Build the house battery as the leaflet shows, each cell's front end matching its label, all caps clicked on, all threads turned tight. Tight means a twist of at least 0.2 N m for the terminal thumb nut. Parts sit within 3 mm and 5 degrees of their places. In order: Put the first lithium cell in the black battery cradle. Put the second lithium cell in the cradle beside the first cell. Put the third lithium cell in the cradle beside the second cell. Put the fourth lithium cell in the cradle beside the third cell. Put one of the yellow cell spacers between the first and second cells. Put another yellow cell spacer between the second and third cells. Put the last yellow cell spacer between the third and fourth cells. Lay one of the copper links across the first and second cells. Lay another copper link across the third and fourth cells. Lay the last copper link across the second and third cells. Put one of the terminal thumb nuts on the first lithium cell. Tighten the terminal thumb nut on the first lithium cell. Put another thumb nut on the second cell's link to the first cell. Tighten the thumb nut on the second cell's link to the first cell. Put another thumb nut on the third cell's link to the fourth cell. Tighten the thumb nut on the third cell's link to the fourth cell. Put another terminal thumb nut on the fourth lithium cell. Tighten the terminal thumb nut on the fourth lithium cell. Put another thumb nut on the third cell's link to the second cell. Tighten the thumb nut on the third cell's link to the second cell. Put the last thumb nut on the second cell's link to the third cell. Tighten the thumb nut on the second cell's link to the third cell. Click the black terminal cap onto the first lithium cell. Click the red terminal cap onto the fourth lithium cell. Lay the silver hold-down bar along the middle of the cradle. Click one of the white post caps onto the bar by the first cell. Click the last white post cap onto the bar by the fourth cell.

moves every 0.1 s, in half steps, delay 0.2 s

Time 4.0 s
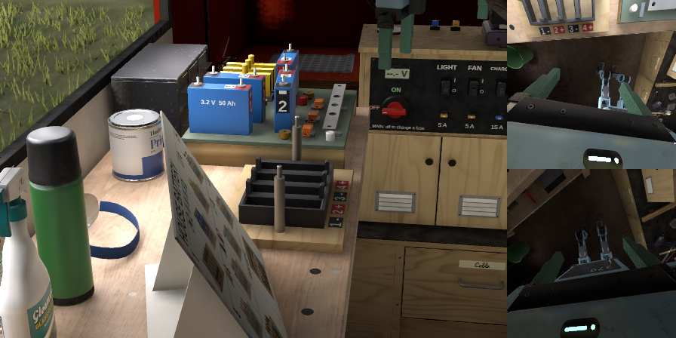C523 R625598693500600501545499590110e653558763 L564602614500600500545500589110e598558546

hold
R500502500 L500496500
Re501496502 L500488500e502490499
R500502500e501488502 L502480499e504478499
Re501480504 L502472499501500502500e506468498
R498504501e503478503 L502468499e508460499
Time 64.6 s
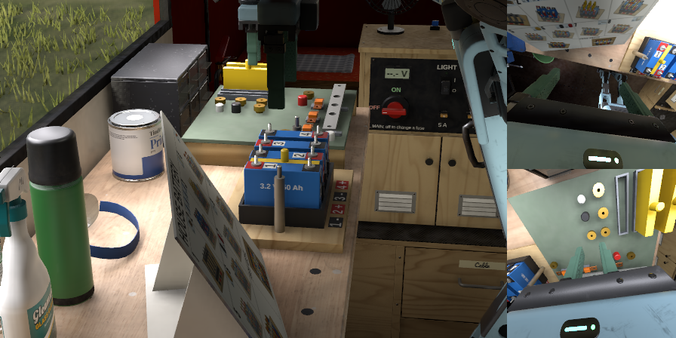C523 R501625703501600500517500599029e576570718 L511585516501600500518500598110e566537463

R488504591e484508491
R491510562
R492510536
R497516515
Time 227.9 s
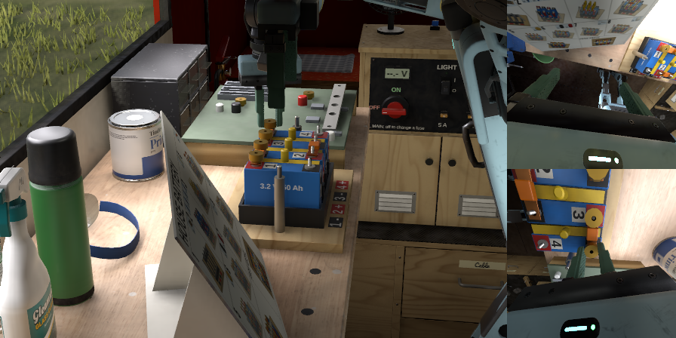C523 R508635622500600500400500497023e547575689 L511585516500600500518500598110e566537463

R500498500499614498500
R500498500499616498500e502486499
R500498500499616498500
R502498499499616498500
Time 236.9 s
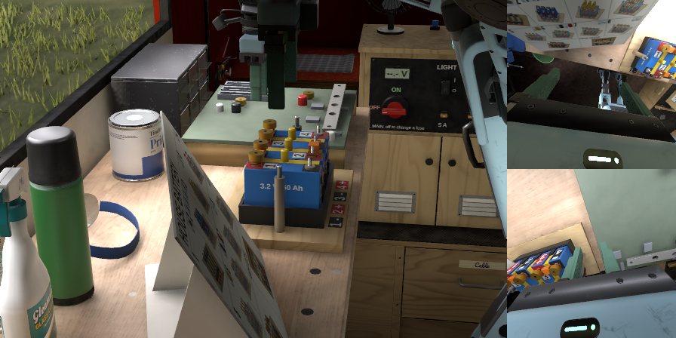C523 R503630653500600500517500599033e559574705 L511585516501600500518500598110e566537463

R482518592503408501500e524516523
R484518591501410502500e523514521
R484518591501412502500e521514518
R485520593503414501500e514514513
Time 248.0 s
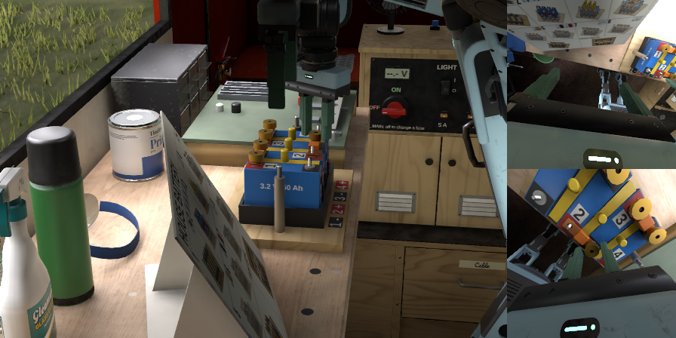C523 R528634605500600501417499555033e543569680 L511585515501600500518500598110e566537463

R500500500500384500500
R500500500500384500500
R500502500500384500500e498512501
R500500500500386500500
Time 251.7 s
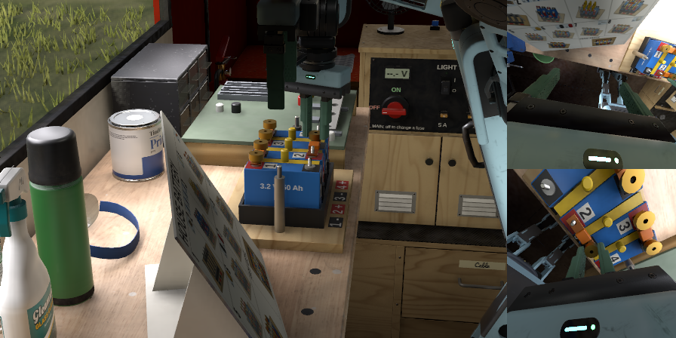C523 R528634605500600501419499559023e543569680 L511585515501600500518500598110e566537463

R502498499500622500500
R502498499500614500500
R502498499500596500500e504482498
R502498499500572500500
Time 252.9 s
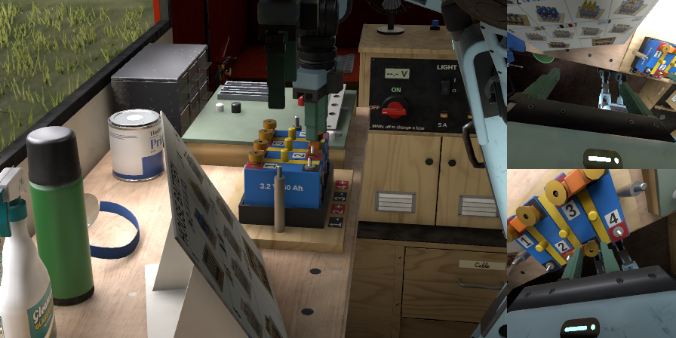C523 R528634605500600501540499591033e544563679 L511585515501600500518500598110e566537463

R500500500500380500500e496516502
R501502502500380500500
R500500500500380500500
R500500500500380500500e497516504
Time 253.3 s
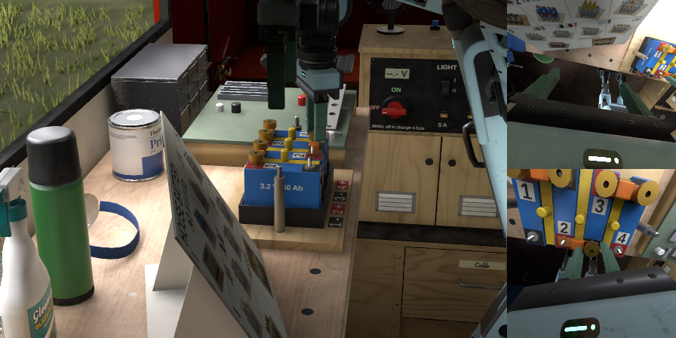C523 R528634605500600501465499594033e544566679 L511585516501600500518500598110e566537463

R500500500500380500500
R500500500500378500500e498512501
R498500501500378500500
R498500501500380500500
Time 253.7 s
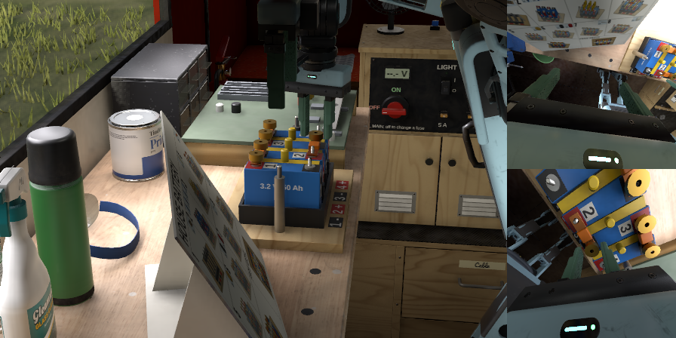C523 R528634605500600501405500531033e543570680 L511585515501600500518500598110e566537463

R500502500500382500500e498510501
R500500500500382500500
R500500500501384502500
R500502500500384500500e498510501
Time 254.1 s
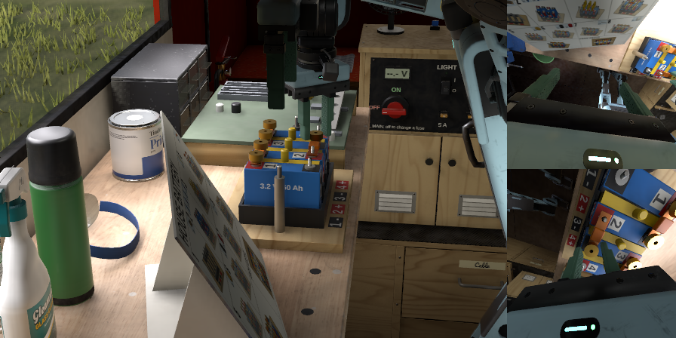C523 R528634605501600501415501447033e543573680 L511585516501600500518500598110e566537463

R500500500500384500500
R500500500498384501500
R502500499498384501500e499510503
R500500500500384500500
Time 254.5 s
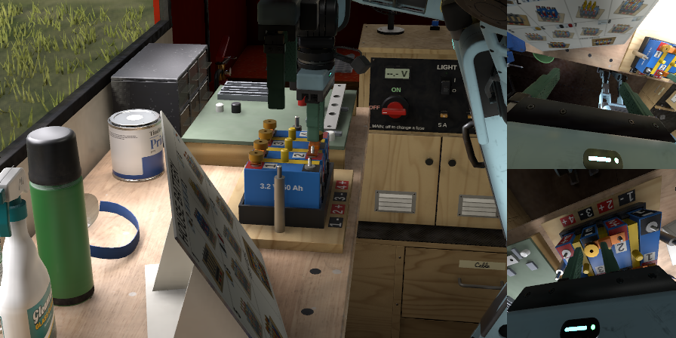C523 R528634605500600501485501401033e542575680 L511585515501600500518500598110e566537463

R500500500500384500500
R500500500500388500500e500506500
R500500500500404500500
R500500500500426500467
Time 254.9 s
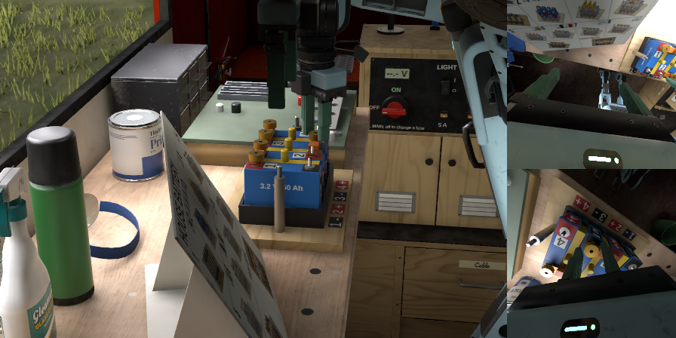C523 R528634605500600501565500424033e542578681 L511585515500600500518500598110e566537463

R500502500500456500500
hold
hold
hold
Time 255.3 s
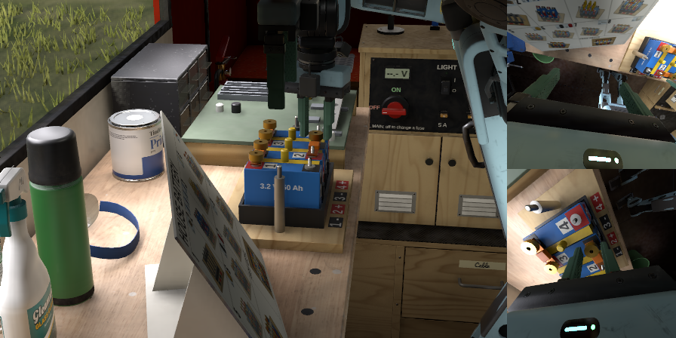C523 R528634605500600501592500461033e542579681 L511585515501600500518500598110e566537463

hold
hold
hold
hold
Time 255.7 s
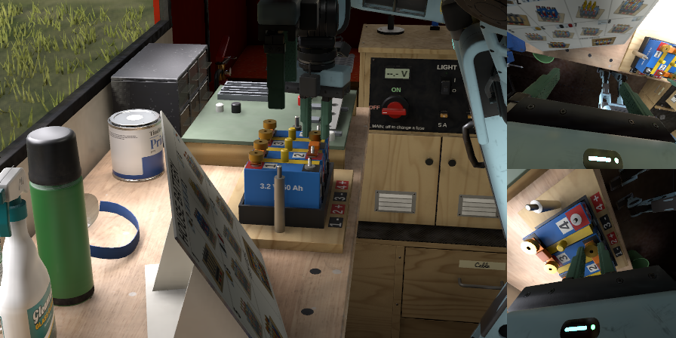C523 R528634605500600501592500461023e542579681 L511585515501600500518500598110e566537463

hold
R500500500500534500500
R500500500500572500500e501490502
R500500500500596500500
R500500500500608500500
R500500500500614500500e503488501
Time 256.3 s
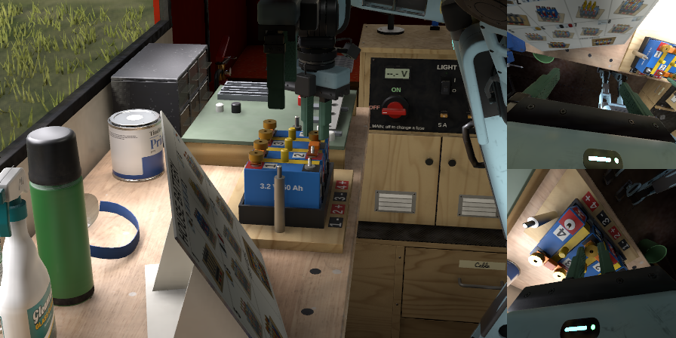C523 R528634605500600501573500432023e542578681 L511585516501600500518500598110e566537463

R500500500500616500500
R500500500500616500500
R500500500500616500500e501490502
R500500500500616500500
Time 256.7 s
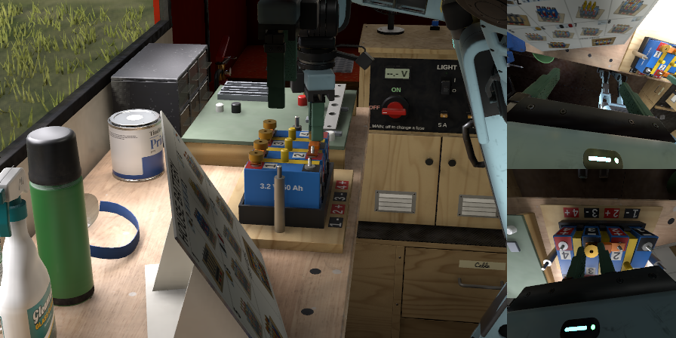C523 R528634605500600501498501400023e542576681 L511585516500600500518500598110e566536463

R500500500500614500500
R500500500500616500500e502486499
R500500500500616500500
R500500500500616500500
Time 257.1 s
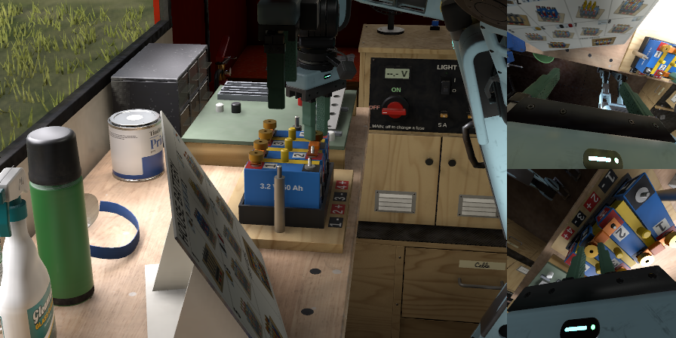C523 R528634605500600501423500436023e542574681 L511585516501600500518500598110e566537463

R500500500500618500500e503482496
R500500500500620500500
R500500500500622500500
R500500500500622500500e503486501
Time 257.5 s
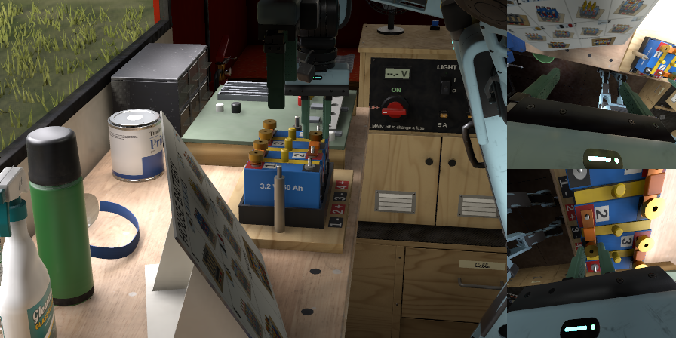C523 R528634605500600501401500517023e543571680 L511585516500600500518500598110e566537463

R500500500500622500500
R500500500500622500500e504480498
R500498500500622500500
R500498500500612500500
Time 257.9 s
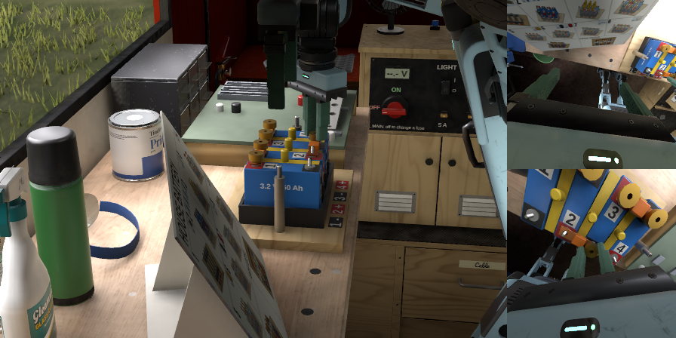C523 R528634605500600501453499588023e543568680 L511585515501600500518500598110e566537463

R500498500500596500500e504486498
R500498500500574500500
R500498500500546500500
R500498500500524500510
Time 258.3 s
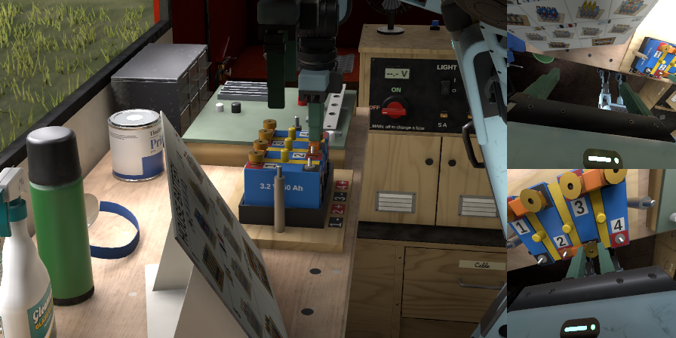C523 R528634605500600501527499596023e544564679 L511585516500600500518500598110e566537463

hold
hold
hold
R502502499500474500500
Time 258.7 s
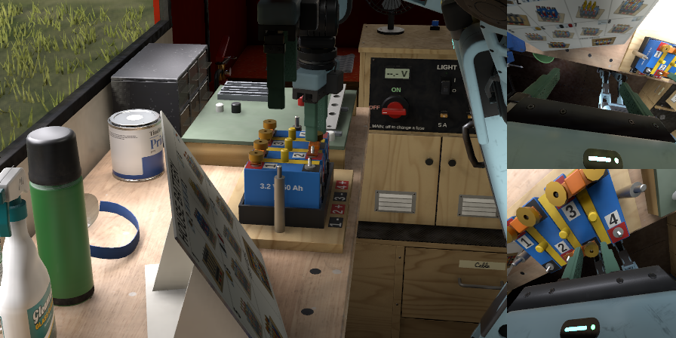C523 R528634605500600501542499591033e544563679 L511585516501600500518500598110e566537463

R500502500500428500500e498508501
R500500500500394500500
R500500500500380500500e497514504
R500502500500378500500
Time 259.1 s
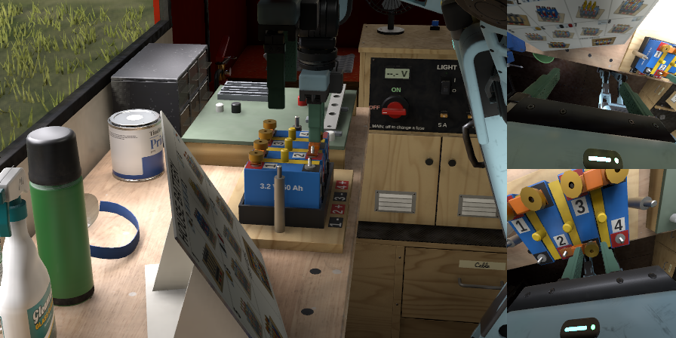C523 R528634605500600501509499600033e544564679 L511585515500600500518500598110e566537463

R498500501500380500500
R501500502500380500500e498516505
R500500500500378500500
R500500500500378500500e498510501
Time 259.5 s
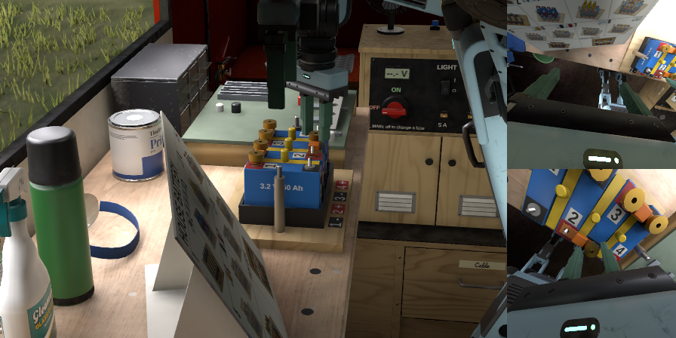C523 R528634605500600501428500569033e543568680 L511585515501600500518500598110e566537463

R500500500500378500500
R500500500500380500500
R500502500500384500500e498512501
R500500500500384500500
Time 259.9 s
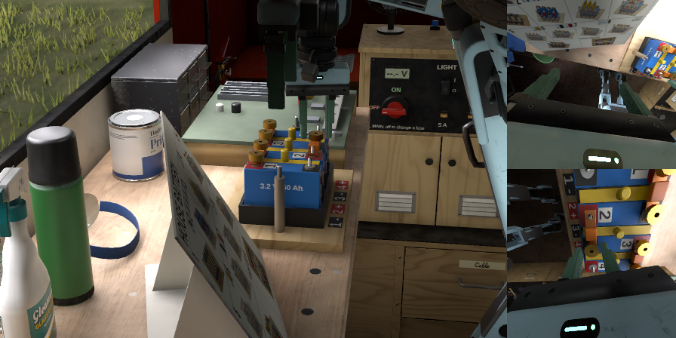C523 R528634605500600501401500486033e543571680 L511585515501600500518500598110e566537463

R500500500501384502500
R500500500500386500500e498510501
R500500500500384500500
R498500501498384501500e500506500
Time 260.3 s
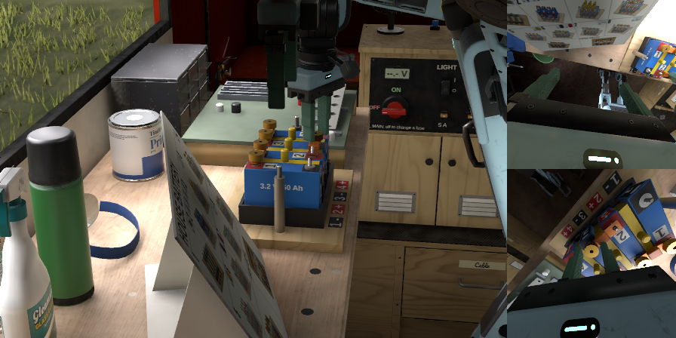C523 R528634605500600501445501416033e542574680 L511585515501600500518500598110e566537463

R500502500500386500500
R500500500500384500500
R500500500500384500500e498510501
R498500501500388500500
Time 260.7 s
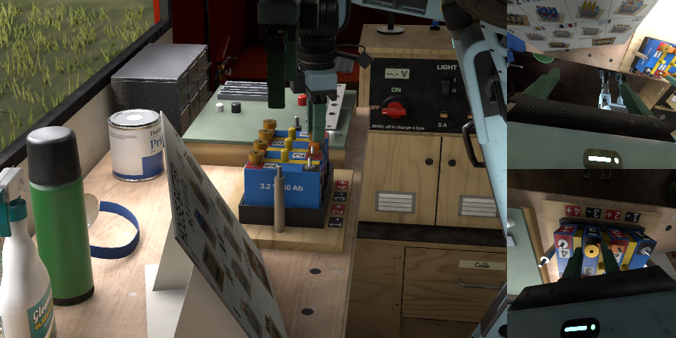C523 R528634605500600501527501404033e542576681 L511585516500600500518500598110e566537463

R500500500500404500500
R500500500500424500467e501502502
R500500500500458500500
R500500500500486500500
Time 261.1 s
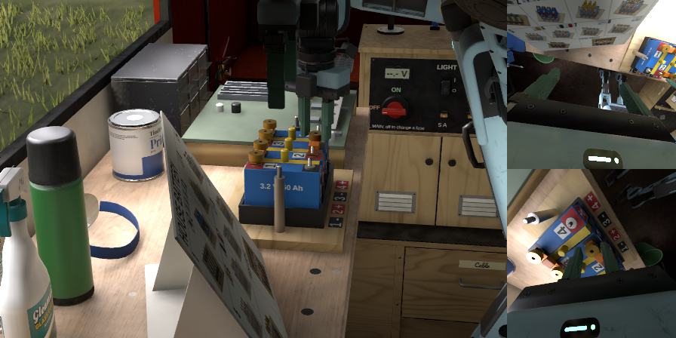C523 R528634605500600501586500450033e542579681 L511585515500600500518500598110e566537463

hold
hold
hold
R500502500500530500500
R500502500500564500500
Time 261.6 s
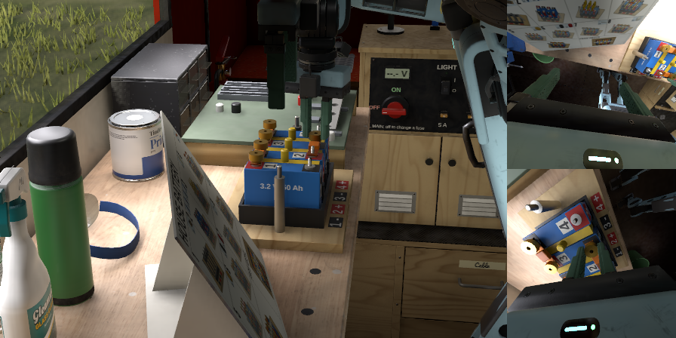C523 R528634605500600501592500461023e542578681 L511585515501600500518500598110e566537463

R500502500500590500500
R500502500500606500500e501488502
R500500500500614500500
R500500500500616500500
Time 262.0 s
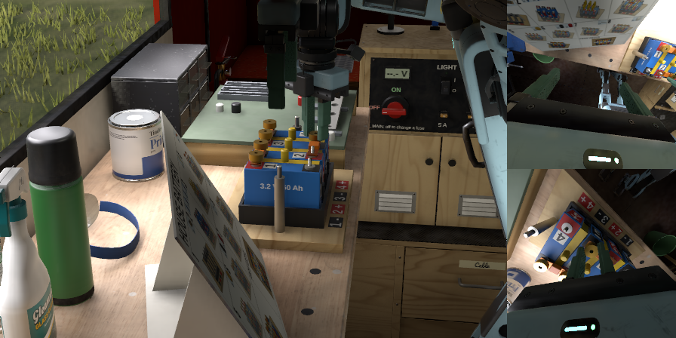C523 R528634605500600501561501421023e542578681 L511585515501600500518500598110e566537463

R500500500500616500500e503490501
R500500500500616500500
R500500500500614500500
R500500500500616500500e501486497
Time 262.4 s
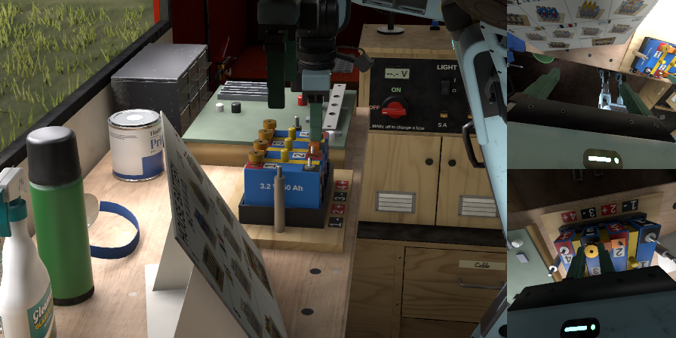C523 R528634605500600501481501402023e542576681 L511585515500600500518500598110e566537463

R500500500500616500500
R500500500500616500500
R500500500500616500500e502488499
R500500500500616500500
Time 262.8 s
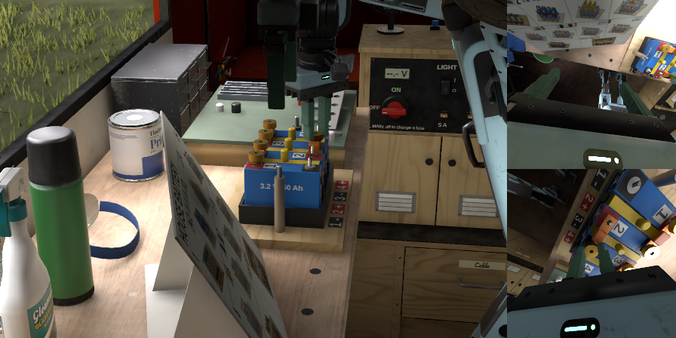C523 R528634605500600501413501450023e542573680 L511585515501600500518500598110e566537463

R500500500500618500500
R500500500500618500500e503482496
R500500500500622500500
R500500500500622500500
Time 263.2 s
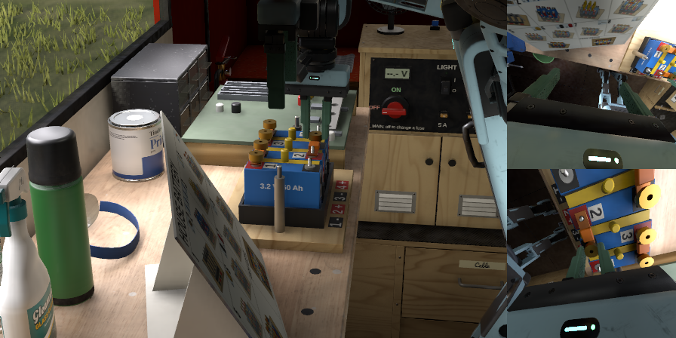C523 R528634605500600501406500533023e543571680 L511585516501600500518500598110e566537463

R500500500500620500500e503484496
R500500500500620500500
R502500499500622500500
R502500499500622500500e503478494
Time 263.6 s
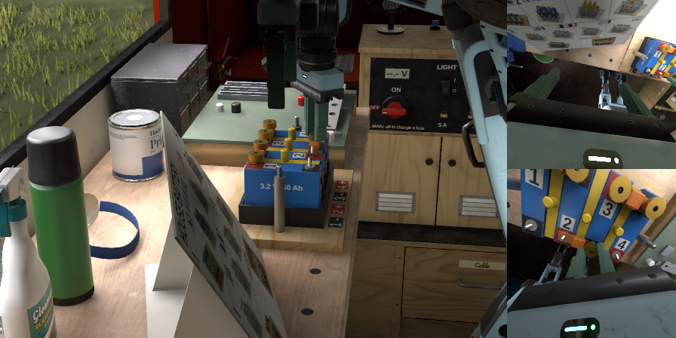C523 R528635605500600501467499594023e543567680 L511585516501600500518500598110e566537463

R502500499500612500500
R502500499500590500500
R502500499500568500500
R502500499500548500500
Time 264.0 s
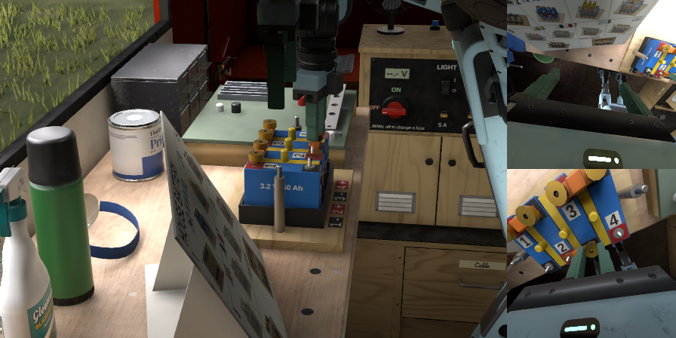C523 R528635605500600501548499588023e544563679 L511585516501600500518500598110e566537463

R502500499500532500500
R500500500500516500500
hold
hold
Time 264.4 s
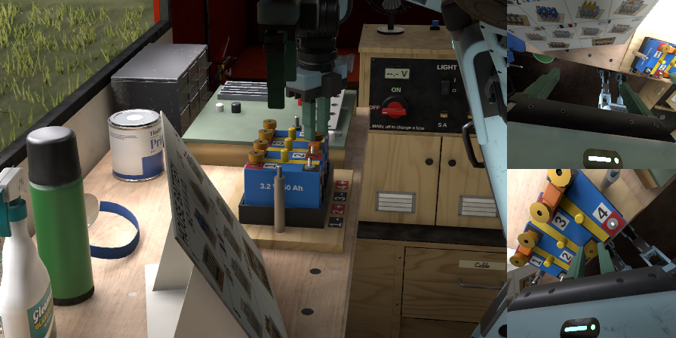C523 R528635605500600501572499569023e544562678 L511585516501600500518500598110e566537463

R500500500499502498510
hold
R500500500500502500500
hold
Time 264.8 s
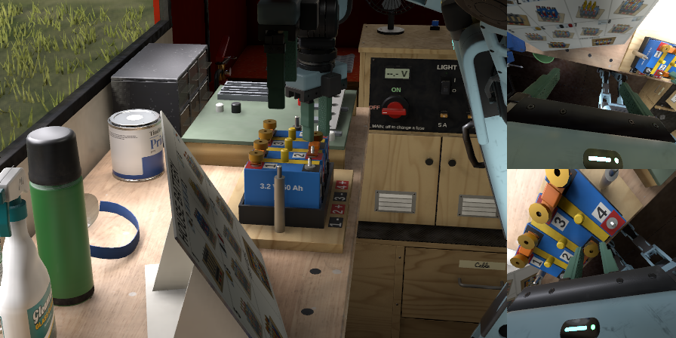C523 R528635605500600501573499568033e544562678 L511585515501600500518500598110e566537463

R500494500
R500480500
R501466506e511478508
R501456518500496500500e517476518
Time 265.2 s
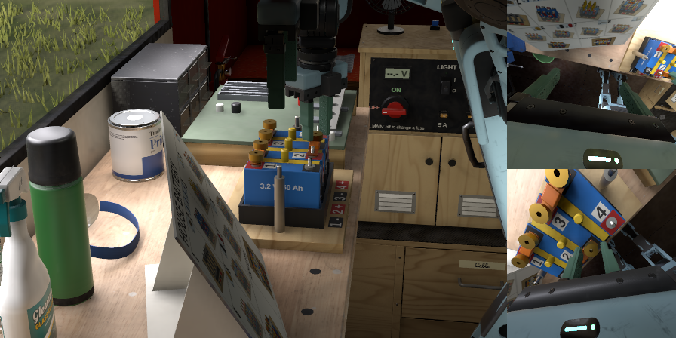C523 R528634605500600501573499568033e544562678 L511585515501600500518500598110e566537463

R502460538500484500500e524482535
R503480564500470500500e531502561
R502500590500454500500e543514582
R504514614500440500500
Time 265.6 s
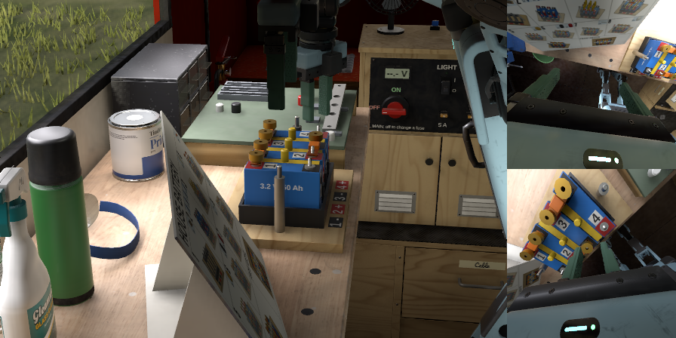C523 R528625611500600501568499573033e548558682 L511585515501600500518500598110e566537463

R506518627500430500500
R505520630500422500500e576560600
R506520627503420501500e580558588
R504520623503420501500e584544575
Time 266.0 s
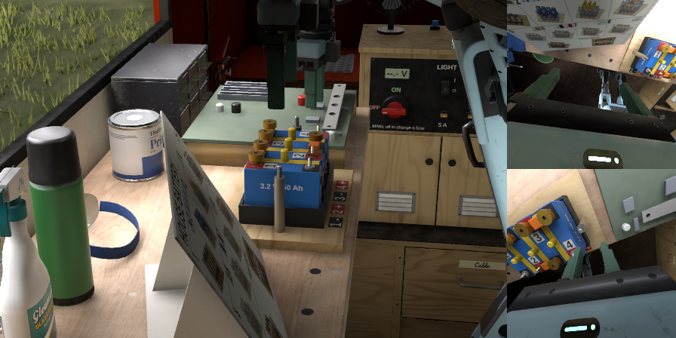C523 R529628635500600500528500596033e560564703 L511585516501600500518500598110e566537463

R503518617503420501505e583532559
R504516614502422499500e583526550
R504516612502422499500
R504518612502422499500
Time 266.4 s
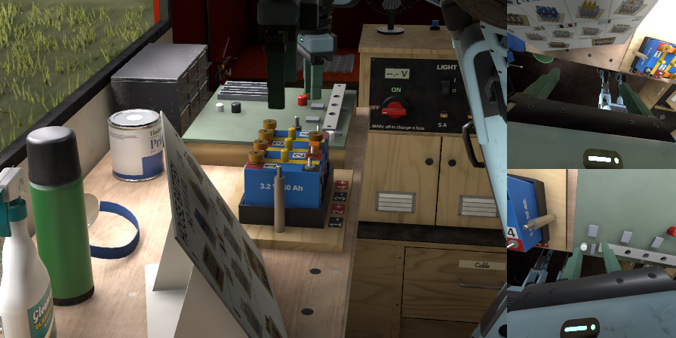C523 R530632661500600500470500595038e578574719 L511585516500600500518500598110e566537463

R503518613501424502500
R505518616501426502500
R505518621503426501500
R505518621503428501500
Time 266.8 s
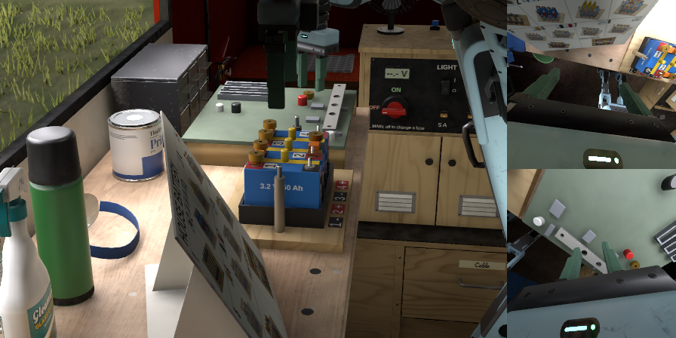C523 R531636686500600500424500564038e594580727 L511585515501600500518500598110e566537463

R504518614503434501500e543506508
R501516602503446501500e530502504
R501514581503460501500
R501516556500474500500
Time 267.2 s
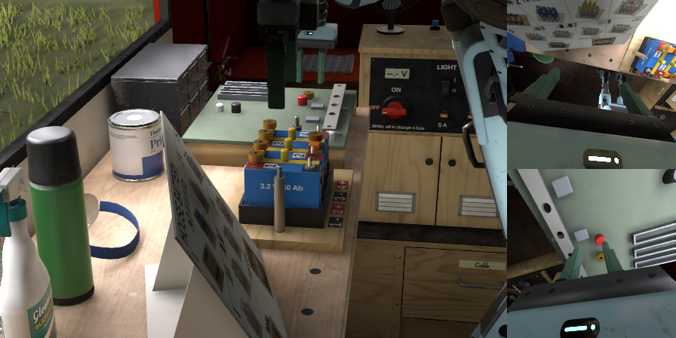C523 R533640711500600501402500520038e606583730 L511585516501600500518500598110e566537463

R501518531500486500500
R500516512
R499510503
hold
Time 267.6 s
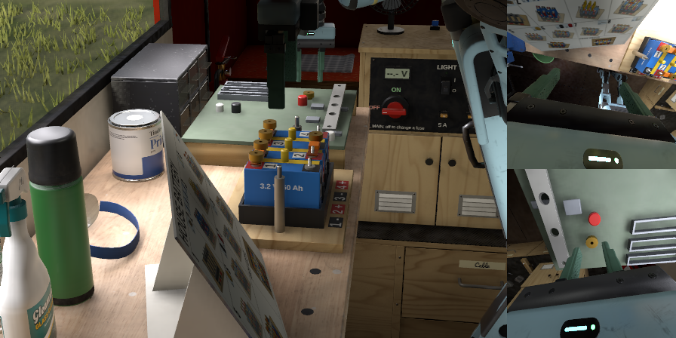C523 R533644721501600500400501503038e609584730 L511585516501600500518500598110e566537463

hold
hold
R500500500
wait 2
R499508498500502500500
R499518498500504500500
R499526498500504500500
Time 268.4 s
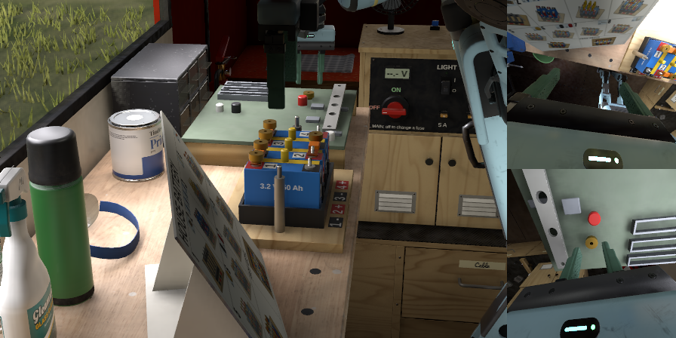C523 R533644722500600501400500503038e609584730 L511585515501600500518500598110e566537463

R500530500
R500526500
R500518500
R500510500
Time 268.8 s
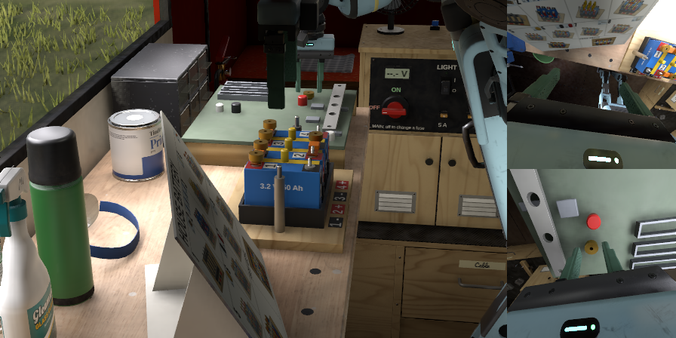C523 R533650721500600501400500506038e609585730 L511585515501600500518500598110e566537463

R500504500500500500462
hold
hold
hold
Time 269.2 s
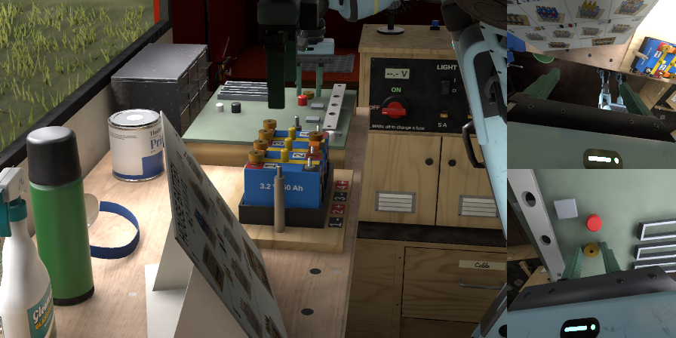C523 R533652721500600501400500506027e609586730 L511585515501600500518500598110e566537463

R500498500
R500486500
R499472498
R500452491
R501438481500498500500
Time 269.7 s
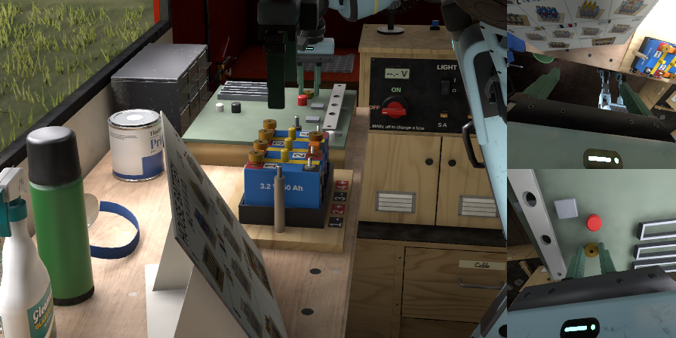C523 R533651721500600501400500506025e609586730 L511585516501600500518500598110e566537463

R499444462500486500500
R497462440500468500500
R495476412502450499500e470484496
R493482387501438497500e460482494
